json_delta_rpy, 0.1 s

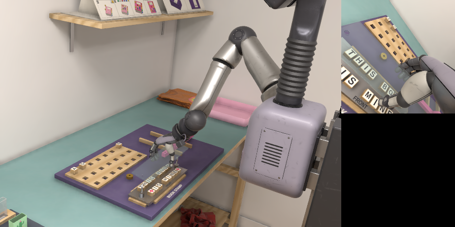R 433 -130 108, 0 0 -100, 100 -1 0, 53, tips 12 3 105, 17 71 105, 3 66 104, -10 68 102. Base. Camera -90 898 726, 41 -84 -36, -87 -48 11

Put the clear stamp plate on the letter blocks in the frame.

{"arm": {"grip": 0.47}}
